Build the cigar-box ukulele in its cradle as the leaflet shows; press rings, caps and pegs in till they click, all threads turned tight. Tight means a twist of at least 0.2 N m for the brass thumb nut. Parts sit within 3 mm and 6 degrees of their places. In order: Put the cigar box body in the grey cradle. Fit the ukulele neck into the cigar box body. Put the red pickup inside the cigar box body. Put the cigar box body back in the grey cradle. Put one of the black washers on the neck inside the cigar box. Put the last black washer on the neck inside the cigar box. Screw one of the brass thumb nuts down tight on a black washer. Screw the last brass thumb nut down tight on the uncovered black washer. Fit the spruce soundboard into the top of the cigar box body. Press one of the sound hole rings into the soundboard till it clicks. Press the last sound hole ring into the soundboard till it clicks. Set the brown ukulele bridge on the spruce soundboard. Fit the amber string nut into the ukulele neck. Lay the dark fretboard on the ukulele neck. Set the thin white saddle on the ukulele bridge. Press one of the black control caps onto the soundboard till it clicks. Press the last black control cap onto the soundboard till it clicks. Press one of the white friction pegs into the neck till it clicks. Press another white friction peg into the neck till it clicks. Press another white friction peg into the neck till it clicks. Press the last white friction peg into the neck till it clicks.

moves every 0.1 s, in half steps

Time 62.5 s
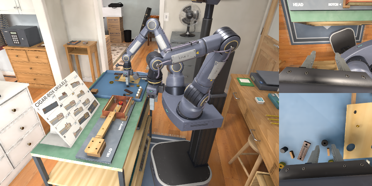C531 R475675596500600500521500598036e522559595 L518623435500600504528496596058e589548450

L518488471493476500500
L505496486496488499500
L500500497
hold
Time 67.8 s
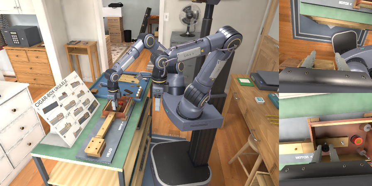C531 R459667493500600500520500598021e507573541 L521621431500600500517500599058e592548453

hold
R496504502
R496508502
R496512502
R496512502
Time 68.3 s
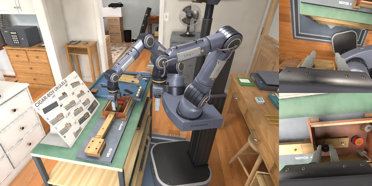C531 R459668493500600500520500598021e507573541 L521621431500600500517500599058e592548453

R496512502
R497510500
R497510500
R497510500
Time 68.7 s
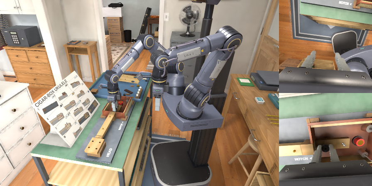C531 R459670493500600500520500598021e507574541 L521621431500600500517500599058e592548453

R496510502
R496512502
R499514502
R499514502
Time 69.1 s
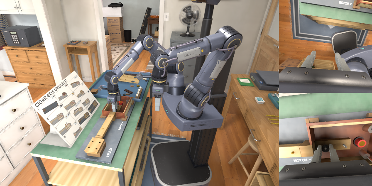C531 R459672493500600500520500598021e506575540 L521621431500600500517500599058e592548453

R497514500
R496514502
R496514502
R499514502
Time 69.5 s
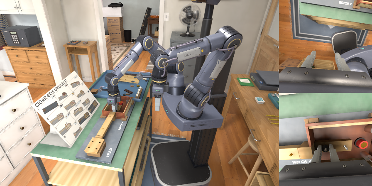C531 R459674493500600500520500598021e505576540 L521621431500600500517500599058e592548453

R499514502
hold
hold
R498504503
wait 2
R497504500
R497504500500500500510
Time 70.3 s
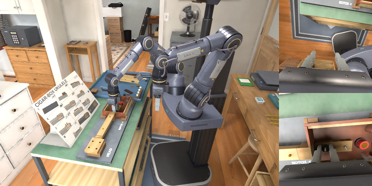C531 R459675493500600500521500598021e505576540 L521621431500600500517500599058e592548453

hold
hold
hold
R499496502
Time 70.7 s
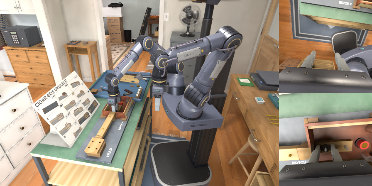C531 R459675493500600500521500598031e505576540 L521621431500600500517500599058e592548453

R499480502
R496462509
R488448531
R481450560
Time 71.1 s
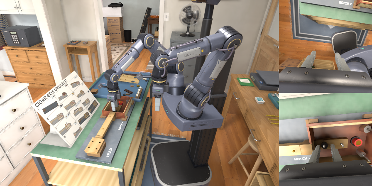C531 R458667495500600500520500598031e507572543 L521621431500600500517500599058e592548453

R473468596
R468492617
R465502625
R464504627
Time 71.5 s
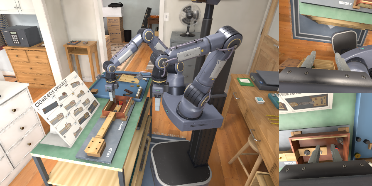C531 R452663518500600500521500598031e507568557 L521621431500600500517500599058e592548453

R465504625
R467504626
R474504626
R483504630
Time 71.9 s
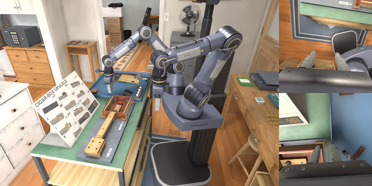C531 R446663544500600500520500598031e506567570 L521621431500600500517500599058e592548453

R494504629
R508504626
R525504626
R542502616
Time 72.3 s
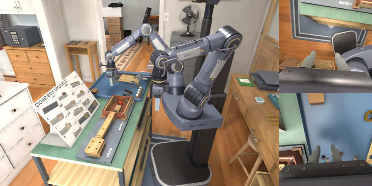C531 R447663570500600500520500598031e510565583 L521621431500600500517500599058e592548453

R562502613
R576504601
R589504593
R596504579
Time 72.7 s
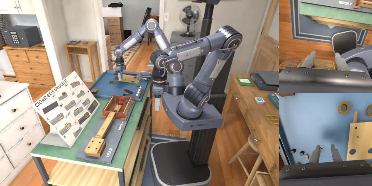C531 R463663592499600500520500598031e522559593 L521621431500600500517500599058e592548453

R607504571
R610504563
R611506562
R607512559
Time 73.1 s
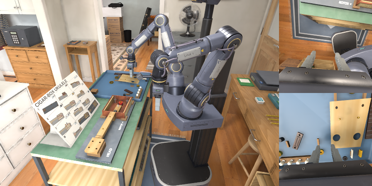C531 R489663608499600500521500598031e543552600 L521621431500600500517500599058e592548453

R612518560500500497500
R606526558
R593538552
R571546541
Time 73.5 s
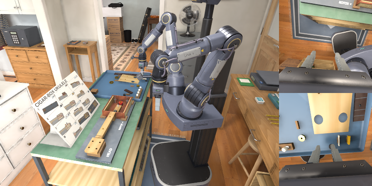C531 R508668618500600500520500598031e550551601 L521621431500600500517500599058e592548453

R545546527
R520538514
R503522507
hold
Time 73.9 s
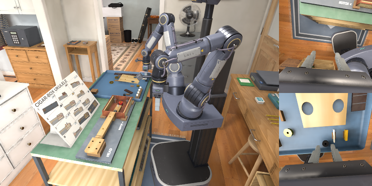C531 R515675621500600500520500598031e547552602 L521621431500600500517500599058e592548453

hold
hold
R498522503
R499540502500502500500
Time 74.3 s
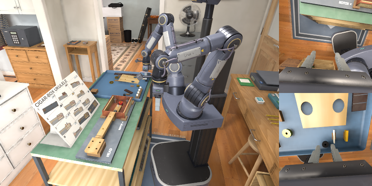C531 R515677621500600500520500598031e545553602 L521621431500600500517500599058e592548453

R499546502
R499538504
R499526504
hold
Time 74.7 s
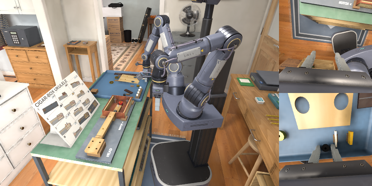C531 R515683621500600500521500598031e538556605 L521621431500600500517500599058e592548453

hold
R498504503500500500469
hold
hold
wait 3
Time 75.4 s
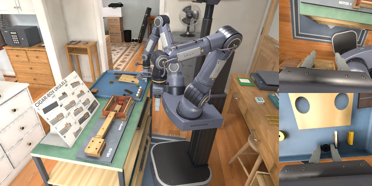C531 R515683621500600500521500598023e538556605 L521621431500600500517500599058e592548453

hold
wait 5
R498504506
hold
hold
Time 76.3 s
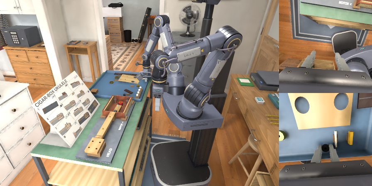C531 R515683621500600500521500598021e538556605 L521621431500600500517500599058e592548453

R499504504
hold
R499502504
R497486505
R493464503
R476438495
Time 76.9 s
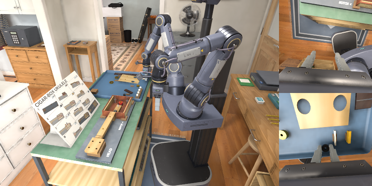C531 R514679621500600500521500598021e542554603 L521621431500600500517500599058e592548453

R456422483
R426426469
R406444460
R387464451
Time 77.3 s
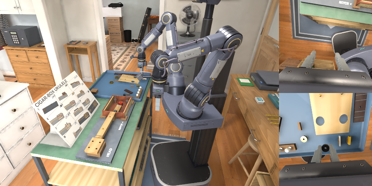C531 R499663613500600500521500598021e546551600 L521621431500600500517500599058e592548453

R380478448
R379490446
R379496443
R386502436
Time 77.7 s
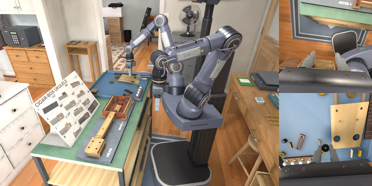C531 R477660602501600500521500598021e534554597 L521621431500600500517500599058e592548453

R392504428
R403504416
R414502404
R432502392
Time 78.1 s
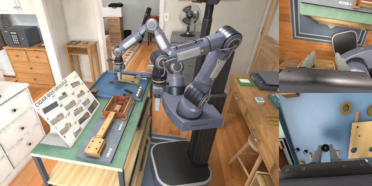C531 R458660584500600500521500598021e519560590 L521621431500600500517500599058e592548453

R449504382
R471504376
R489504374
R505502373
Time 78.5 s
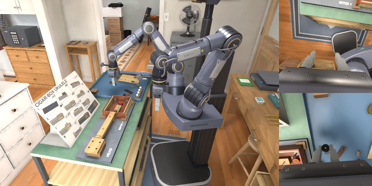C531 R451660558500600500521500598021e512562578 L521621431500600500517500599058e592548453

R515502376
R520504382
R522508386
R522508393
